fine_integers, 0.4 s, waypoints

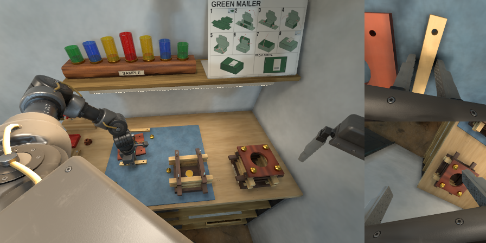R 404 -156 468, 0 0 -100, 19 98 0, 110. L 327 480 23, 0 0 -100, -80 -60 0, 31. Base. Head 32 46. Camera 118 43 763, 59 37 -72, 53 -85 0
40353,-15642,46815,3077,31259,24,11000,32667,48027,2313,28105,-14031,-10,3089,0,0,0,5547,8000

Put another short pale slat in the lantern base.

40378,-15647,46803,3076,31262,25,11000,32717,48028,2287,28106,-14027,-13,1089,0,2,-3,5544,8000
